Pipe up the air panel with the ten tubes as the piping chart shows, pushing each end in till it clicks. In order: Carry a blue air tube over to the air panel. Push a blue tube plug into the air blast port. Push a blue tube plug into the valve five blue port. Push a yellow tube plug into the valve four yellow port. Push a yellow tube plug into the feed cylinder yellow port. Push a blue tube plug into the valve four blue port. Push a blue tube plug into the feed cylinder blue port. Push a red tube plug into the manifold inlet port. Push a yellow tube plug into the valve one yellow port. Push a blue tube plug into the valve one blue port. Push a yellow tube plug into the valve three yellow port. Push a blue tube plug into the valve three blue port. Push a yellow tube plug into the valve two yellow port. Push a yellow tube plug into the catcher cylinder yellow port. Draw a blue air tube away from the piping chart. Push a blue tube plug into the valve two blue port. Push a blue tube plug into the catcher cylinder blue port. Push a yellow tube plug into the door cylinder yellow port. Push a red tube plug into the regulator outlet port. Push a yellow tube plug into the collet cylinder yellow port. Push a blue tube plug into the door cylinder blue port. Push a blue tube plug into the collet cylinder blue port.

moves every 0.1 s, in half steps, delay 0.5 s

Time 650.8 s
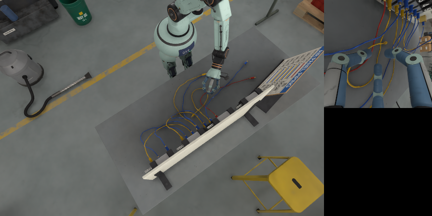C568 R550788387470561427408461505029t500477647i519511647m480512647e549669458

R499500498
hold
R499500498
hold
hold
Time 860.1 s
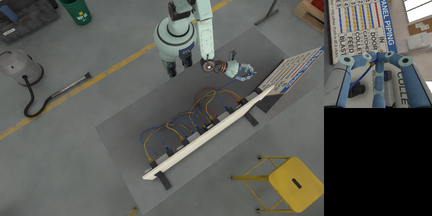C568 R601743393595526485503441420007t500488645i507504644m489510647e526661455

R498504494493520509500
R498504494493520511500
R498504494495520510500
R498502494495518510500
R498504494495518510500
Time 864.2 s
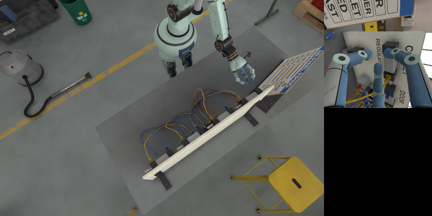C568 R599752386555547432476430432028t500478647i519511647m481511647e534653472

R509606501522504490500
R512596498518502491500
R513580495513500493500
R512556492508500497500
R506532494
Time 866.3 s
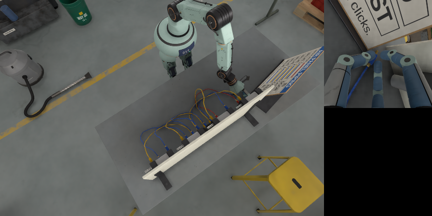C568 R612806379561559447466459415013t500485647i512507647m487507646e554690442

R474500535500492500500
R480500534502488499500t500503498
R490500531502486499500t500504498i499499500m503496499
R495500529500484500500t500503499i500499500m502496499
R499502526500484500500m503497498
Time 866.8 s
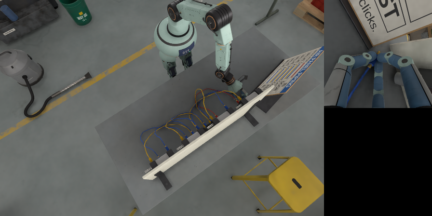C568 R609807382562559448467459415005t500487646i506504644m490507645e553690442

R501502521500484500500m503497498
R505500520500486500500t500503499
R506500517502486499500
R508500516502484499500
R507502514500484500500i499500500m502496499
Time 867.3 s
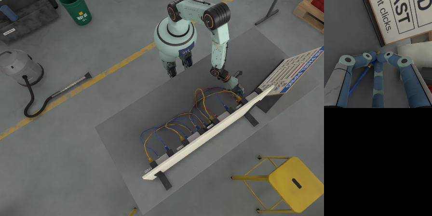C568 R606807391568559456478459411004t500489646i506503644m490507646e550688442

R506500511500488500500t500502499m501497499
R503490508504492505500t500501500i499500500m500499500
R499480503506496511500t500499500i501500500m499500500
R492474501506498517500t500495500i506503500m496503500
R484476503508500523500t500491500i510506501m493504500
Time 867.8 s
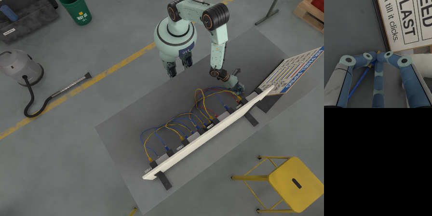C568 R608807396573559466490460409004t500489646i506503644m491507645e549687441

R479482505509500525500t500492501i510506502m493503501
R474490505510500522500
R474498505508500516500m497500501
R478502504504500511500t500499500i502501501
R486502503503500508500
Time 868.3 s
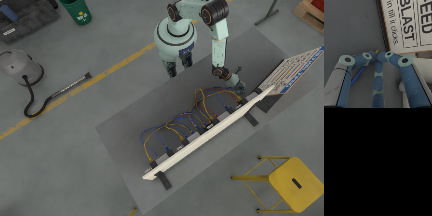C568 R607803398569567472498463407008t500486646i508504644m489508645e547682443

hold
Ri501501500
hold
R504502499
R515504495500498500500
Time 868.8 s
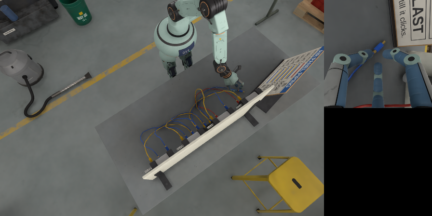C568 R600801399558578476503469405023t500480647i517509646m483510646e545676448

R527508493
R535516490500496500500
R535524490500494500500
R523528492
R509524497t500505500i496498500m504498500
R502514499
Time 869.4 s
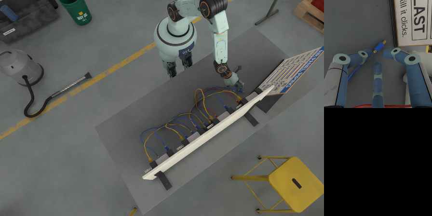C568 R601802399557579477504469405025t500480646i518510646m483510646e545676448

R500512500i496498500m503497500
R501512497i496497500m500498501
R501512497t500498501i498499499m500498500
Rt500501500i495497497m504495498
Rt500504498i492495495m507493495
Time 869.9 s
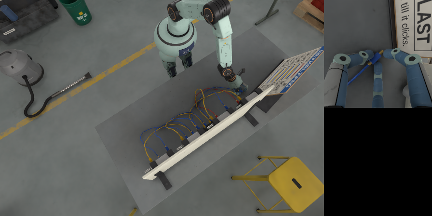C568 R608807397558579479507470405021t500483645i517510646m484510646e550682445

R501508497t500504498i492495495m508492494
R501506497i494497497m507492495
R501504497t500503499
hold
R499502498
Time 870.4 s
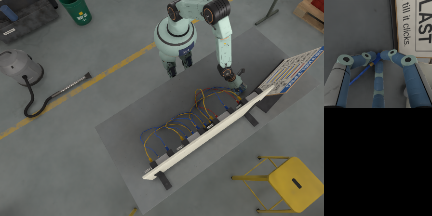C568 R608808397558579479507469405011t500488644i512507645m488510646e550683445

hold
R499500498
R500496500
R500492500
R498484501t500502499i499500499m502495498
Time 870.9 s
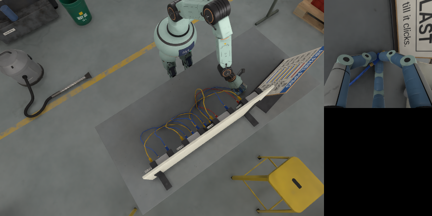C568 R608808397558579479507470405008t500488644i510505644m489509645e550683445

R495474504t500503499i500499500m500496500
R492464507t500501500i505502502m498497501
R491464510i503502502
R492470507t500500501i501501501m502500500
R495484504t500501500i498499500m504499499
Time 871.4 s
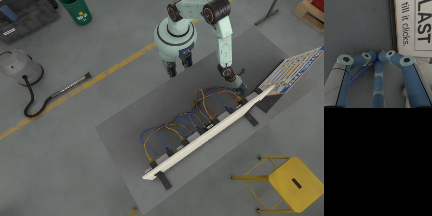C568 R608807397558579479507469405005t500487645i507504643m491507644e550682445

Rt500498502i502501502m500502501
Rt500501500i498499500m503499499
Rt500499501i501501501m499501501
Rt500499501i502501502m497502502
Rt500499501i502501502m497502502
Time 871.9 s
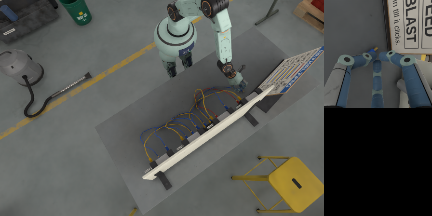C568 R606798398558579478507469405006t500489645i509505644m490504645e547675449

hold
R496504501t500492500i507504500m492504500
R486512503m493504500
R480520503
R477522502
R482518502
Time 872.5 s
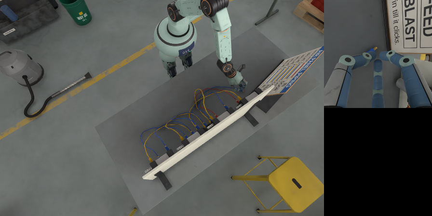C568 R606798398558579479507469405008t500487646i511506647m490506646e546675450

hold
R498502501
hold
hold
R515502499500502500500
